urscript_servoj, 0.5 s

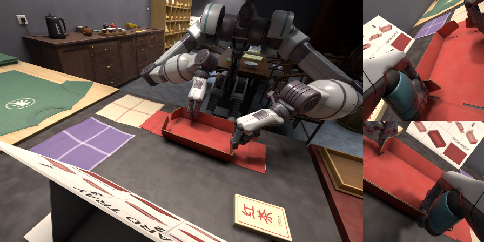R joints 69 35 -50 130 24 -103 61, 617 -73 861, -1 0 -100, 100 -3 -1, 0, tips 21 44 152, 29 62 153, 6 62 153. L joints 85 50 -57 104 74 -55 -7, 761 140 873, 8 -10 -99, -61 78 -13, 0, tips 30 -54 100, 26 -60 154, 8 -54 93. Torso joints 397. Base. Camera 1273 85 1271, -78 -27 -56, -38 92 10
servoj([1.2063, 0.6104, -0.8665, 2.2701, 0.4153, -1.8022, 1.0691]) # right
rq_move(255) # right
set_thumb([0.021, 0.044, 0.152]) # right
set_index([0.029, 0.062, 0.153]) # right
set_middle([0.006, 0.062, 0.153]) # right
servoj([1.4752, 0.8697, -0.9974, 1.8151, 1.2953, -0.9518, -0.1229]) # left
rq_move(255) # left
set_thumb([0.030, -0.054, 0.100]) # left
set_index([0.026, -0.060, 0.154]) # left
set_middle([0.008, -0.054, 0.093]) # left
set_torso([0.397])
set_base([0.000, 0.000, 0.0000])

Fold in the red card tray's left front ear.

servoj([1.2038, 0.6122, -0.8672, 2.2675, 0.4152, -1.7991, 1.0681]) # right
set_thumb([0.022, 0.062, 0.146]) # right
set_index([0.029, 0.052, 0.149]) # right
set_middle([0.006, 0.054, 0.149]) # right
servoj([1.4501, 0.9912, -0.9495, 1.9260, 1.3587, -0.9639, -0.1231]) # left
set_thumb([0.030, -0.055, 0.100]) # left
